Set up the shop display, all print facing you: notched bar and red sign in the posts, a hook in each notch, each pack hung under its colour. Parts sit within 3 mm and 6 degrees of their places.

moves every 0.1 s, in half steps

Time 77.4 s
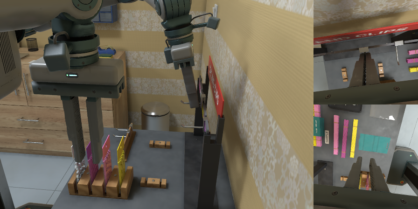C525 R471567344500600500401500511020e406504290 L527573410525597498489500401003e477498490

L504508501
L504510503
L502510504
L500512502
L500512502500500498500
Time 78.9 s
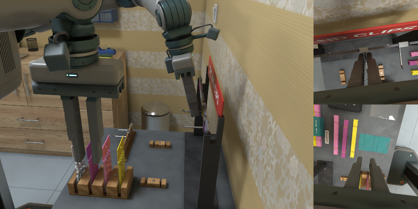C525 R471567344500600500401500511020e406504290 L528579410526597497489500401023e478502490

hold
hold
hold
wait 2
L484486504
L469474508
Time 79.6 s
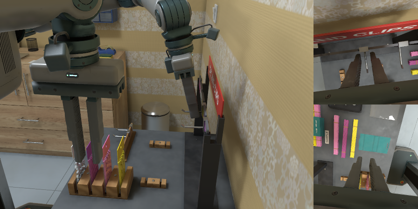C525 R471567344500600500401500511020e406504290 L527578410526597497489500401024e478502490

L448470517e493470523
L433480530e493466537
L423506548
L415534565
L411556578
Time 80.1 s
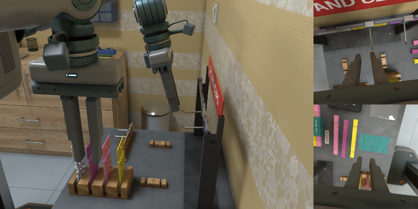C525 R471567344500600500401500511020e406504290 L513579418527596497489500401024e476496500

L407564582
L405566582
L405566582e500516566
L405566582e499520561
L407566582e497518559
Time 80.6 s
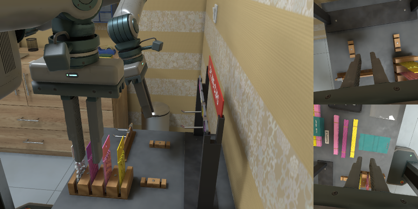C525 R471567344500600500401500511020e406504290 L494593435527596497489500401024e476498516

L407568582
L407568582
L407568582
L411570578
L429576561
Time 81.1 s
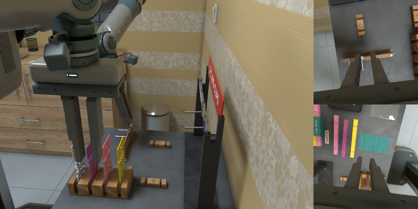C525 R471567344500600500401500511020e406505290 L476607451526596497489500401024e476505527

L449582545
L471576526e510560503
L485564512
L493540505
hold
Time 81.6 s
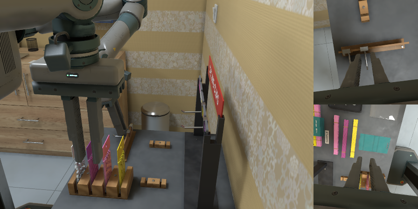C525 R471567344500600500401500511020e406504290 L471621455526597497489500401024e478517529

L498506502
hold
hold
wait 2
L500510502
L500524504
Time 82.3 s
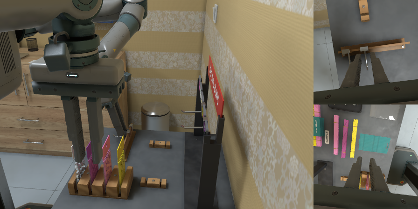C525 R471567344500600500401500511020e406504290 L471622455526597497489500401024e478518529

L500532504
L498532502
L498522502500500500500
hold
hold
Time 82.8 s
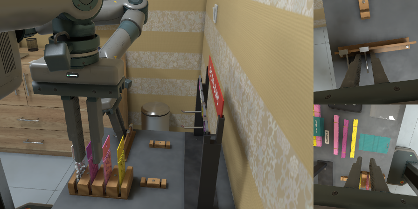C525 R471567344500600500401500511020e406504290 L471627455526597497490500401024e479523528

hold
L498498500500500500476
hold
hold
hold
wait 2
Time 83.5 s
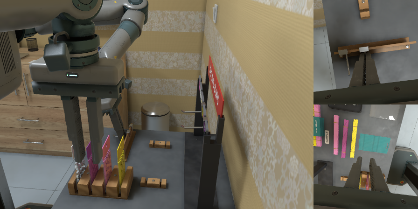C525 R471567344500600500401500511020e406504290 L471627455525597498490500401003e479523528

L500482502
L500460502e497462504
L500430502
L504404500
L517384494
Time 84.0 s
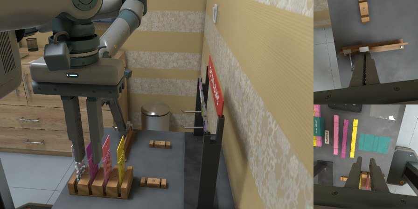C525 R471567344500600500401500511020e406504290 L472616455525597497489500401003e478515529

L533374486e475400511
L553378473
L572388463
L587398455
L597406452
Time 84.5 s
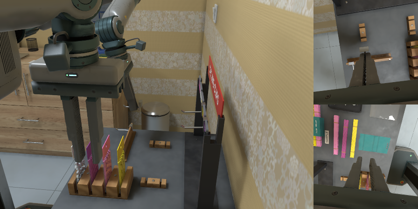C525 R471567344500600500401500511020e406504290 L485593448525597498489500401003e473498529

L601410449e494462468
L601412449e497468460
L601412449e500474454
L601414451e504482449
L605426453e507492445
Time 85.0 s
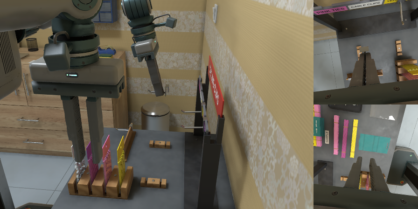C525 R471567344500600500401500511020e406504290 L506575437525597498490500401003e473491522

L608442458e509502444
L605468469e513516446
L594492480e516528452
L575512491e516532464
L552520496
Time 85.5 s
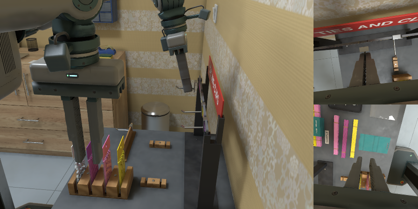C525 R471567344500600500401500511020e406504290 L526571431525597498490500401003e475493511

L528518501
hold
hold
hold
hold
L500500502
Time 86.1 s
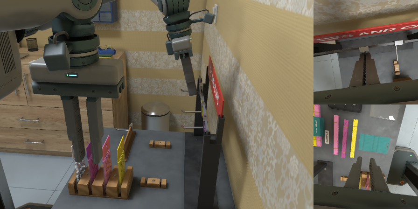C525 R471567344500600500401500511020e406504290 L529573431525597497489500401003e476495510

L504504501500502500500
L506506501
L506508501
L504510501
L500512504
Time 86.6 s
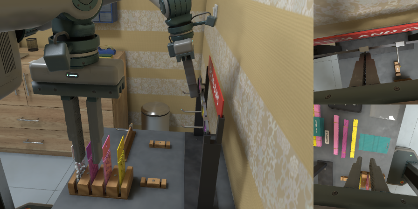C525 R471567344500600500401500511020e406504290 L530574431525597497489500401003e477497509

L500512504
L500514504
L500514502
L500514502
L500512502
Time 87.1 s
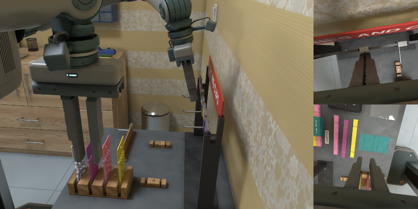C525 R471567344500600500401500511020e406504290 L530578431525597497489500401003e477499510

L498510502
hold
hold
hold
L498500502500500500521
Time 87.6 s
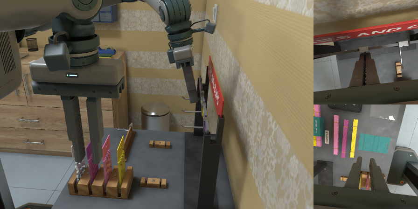C525 R471567344500600500401500511020e406504290 L530579431525597497489500401005e477499510

hold
hold
hold
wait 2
L496496502
L486486504
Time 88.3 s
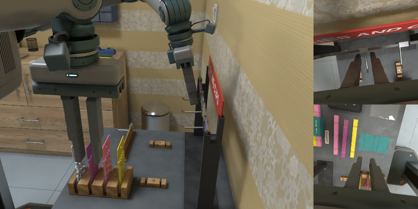C525 R471567344500600500401500511020e406504290 L530579431525597497489500401024e477499510

L471476508
L451472514
L436478524e488472532
L424504538e488480546
L416532551e489494558
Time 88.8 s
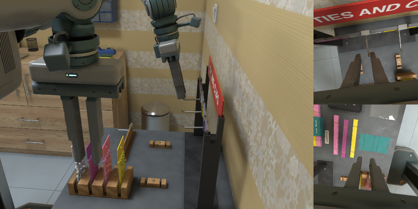C525 R471567344500600500401500511020e406504290 L519576435526597497489500401024e475494515

L409554560e492508563
L405564564e494518565
L404568568e494520563
L403568566e493522559
L403568566
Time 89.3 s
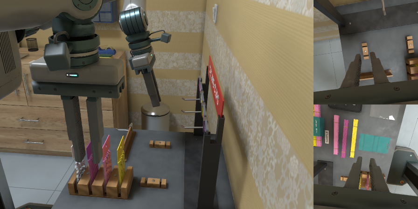C525 R471567344500600500401500511020e406504290 L500590448526596497489500401024e473496529

L403568566
L403568566
L403568566
L405570566e497546541
L413572561e498548536
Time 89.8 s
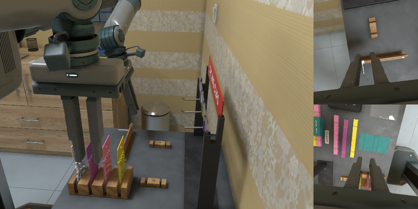C525 R471567344500600500401500511020e406504290 L481604462526597497489500401024e472504540

L429578549e503556528
L450580534e508566515
L472574520e511564505
L487560510e510552499
L494538503e507530495
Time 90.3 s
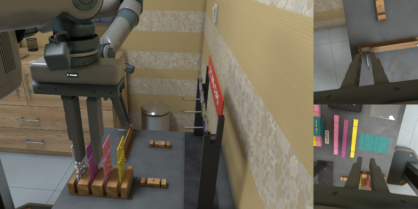C525 R471567344500600500401500511020e406504290 L473619467525597497489500401024e473516543

hold
hold
L498500502
hold
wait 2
L498512500
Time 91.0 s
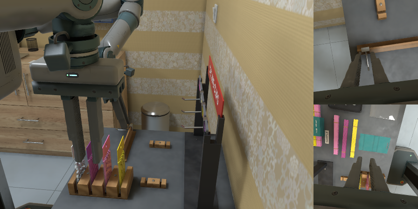C525 R471567344500600500401500511020e406505290 L473621467525597497489500401024e474518543

L498526498
L498536498
L498534500
L498524500
hold
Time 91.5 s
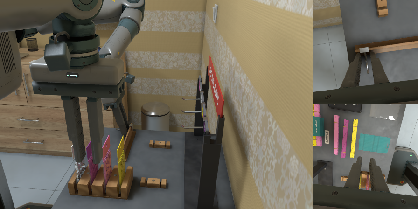C525 R471567344500600500401500511020e406505290 L473627467525597498489500401024e475523541

hold
hold
L498498502500500498476
hold
hold
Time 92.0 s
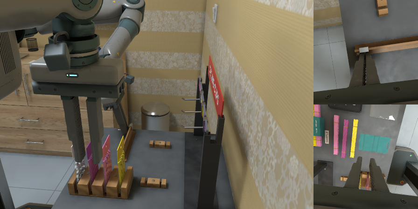C525 R471567344500600500401500511020e406505290 L472628467526597497489500401003e475524541

hold
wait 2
L498482502
L498462502e497464504
L500430500
L502406500
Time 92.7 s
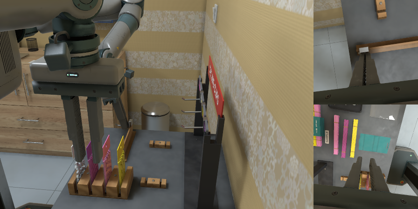C525 R471567344500600500401500511020e406504290 L472623467526597497489500401003e474519542

L516386496
L529376492500500500500e472400518
L553378485
L574386479
L590398475
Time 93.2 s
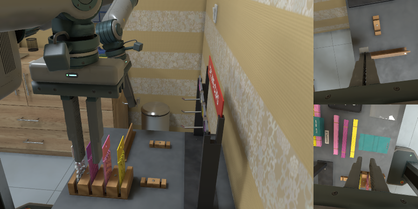C525 R471567344500600500401500511020e406505290 L482597464526597497489500401003e469500544

L600404474
L603408471e494458481
L605410471e499464472
L607410471e502468466
L607412473e507480461
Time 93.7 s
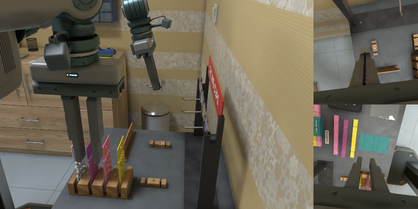C525 R471567344500600500401500511020e406504290 L504578458525597498489500401003e467491540

L609424472e511488456
L612442476e516498452
L606470481e520510451
L595492486
L572512493
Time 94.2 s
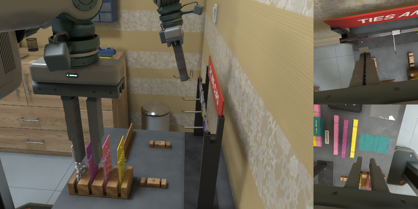C525 R471567344500600500401500511020e406504290 L526570453525597497489500401003e471491531

L550520496
L528516501
hold
hold
hold
L498500502
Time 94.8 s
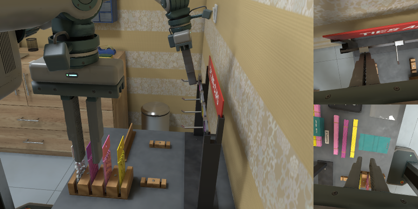C525 R471567344500600500401500511020e406504290 L531572453526597497489500401003e473494528

L500504502
L504506501
L506508501
L506510501498498500500
L502512502
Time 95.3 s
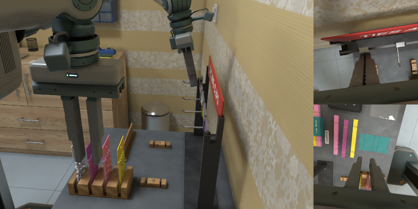C525 R471567344500600500401500511020e406504290 L533574452525597497489500401003e473495528

L500512502
L500512502
L500514502
L500514502
L500514502
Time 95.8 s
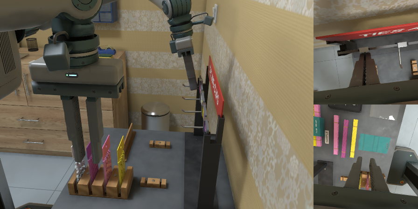C525 R471567344500600500401500511020e406504290 L533577452525597497489500401003e474497528

L500512502
L498510502
hold
hold
hold
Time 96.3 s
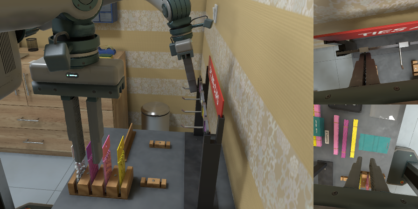C525 R471567344500600500401500511020e406504290 L533579452526597497489500401003e474498528

L498500502500500500521
hold
hold
L498498502
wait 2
R501504524500500498495 L484484504
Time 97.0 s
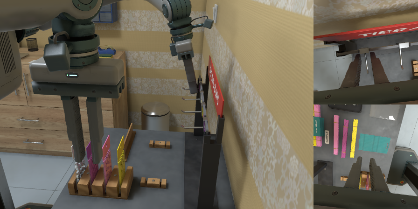C525 R471567344500600500401500511020e406504290 L533579452525597497489500401024e474498528

R504510548 L467472508500500498516e489476511
R509520586 L449462524500506496500
R512526615 L433462545497512494500
R513532635e597484567 L426472572497520490500
R514534645e604486578 L423482594494526487500
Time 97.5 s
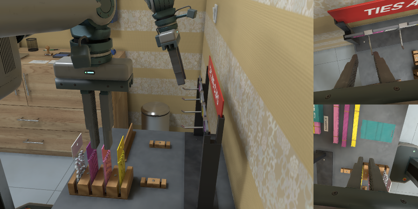C525 R474573364500600500401500511015e417503297 L521573460530595494482499402040e469493538

R514536645e603486584 L422492606494532485500
R513538641 L421494611494534485500
R511548622 L419496609494534485500
R508560596 L419496609494534485500e396542650
R505566558 L418496607494534485500e383550645
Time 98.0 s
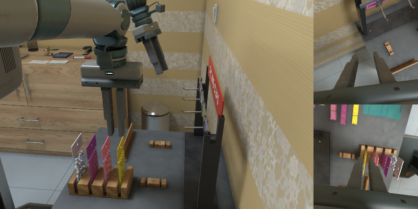C525 R477583389500600499401500511015e437502314 L506572483538591481459498409040e451497571

R501562528 L422496602494534485500e376558634
R499542508 L434496585496528486500e389558610
L450498565497520490500e413548577
L470498536499512494500e449528543
L486498516500506498500e476512519
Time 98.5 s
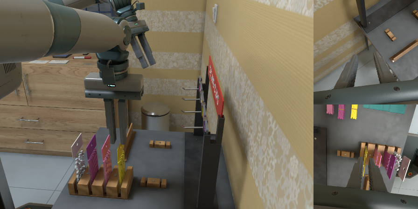C525 R477590392501600500401501511015e441506316 L495571498542586472444500417040e430508592

hold
hold
hold
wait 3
R498500496
L498498496
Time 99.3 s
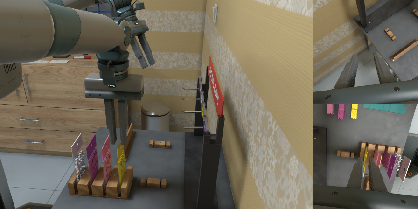C525 R477590392501600500401501511015e441506316 L495571498541587472444500417040e429508593

R498500496
hold
hold
hold
R498508498
R498520498
